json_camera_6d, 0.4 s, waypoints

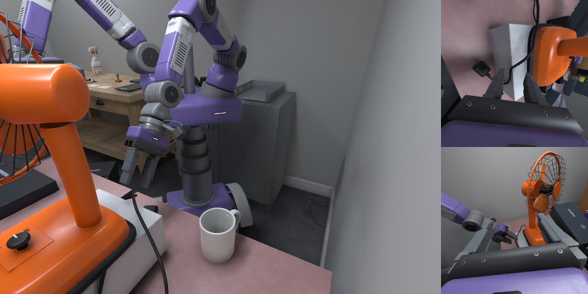R -374 -161 508, 77 34 -54, -63 31 -71, 94. L -203 81 533, -25 95 -17, -57 -29 -77, 41. Camera 463, -1 -89 -45
{"right": {"position": [-0.374, -0.161, 0.508], "rotation": [0.076, -0.886, -0.457, -0.631, 0.312, -0.710], "gripper": 0.094}, "left": {"position": [-0.203, 0.081, 0.533], "rotation": [0.783, 0.094, -0.615, -0.569, -0.290, -0.769], "gripper": 0.041}}

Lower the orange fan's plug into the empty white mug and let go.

{"right": {"position": [-0.374, -0.161, 0.508], "rotation": [0.076, -0.886, -0.457, -0.631, 0.312, -0.710], "gripper": 0.094}, "left": {"position": [-0.209, 0.115, 0.535], "rotation": [0.784, 0.093, -0.614, -0.568, -0.291, -0.769], "gripper": 0.041}}
